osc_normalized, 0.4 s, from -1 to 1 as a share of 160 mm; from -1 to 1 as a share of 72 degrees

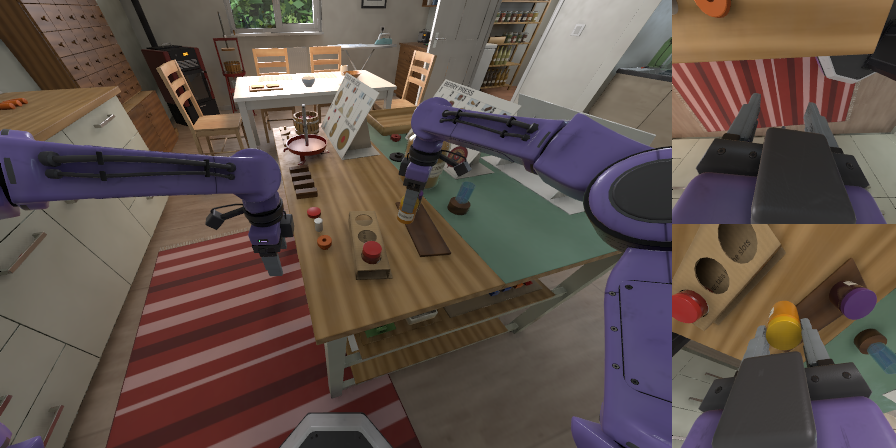R 614 -204 903, 0 0 -100, 89 -46 0, 47. L 444 129 879, 0 0 -100, -100 -4 0, 64. Base. Camera 133 -1 1279, 72 0 -69, 0 -100 0

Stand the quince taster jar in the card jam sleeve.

[-0.109, 0.240, 0.004, 0.000, -0.002, 0.544, 0.11, 0.002, 0.003, -0.003, 0.000, 0.000, 0.000, -0.36, 0.000, 0.000, 0.000]
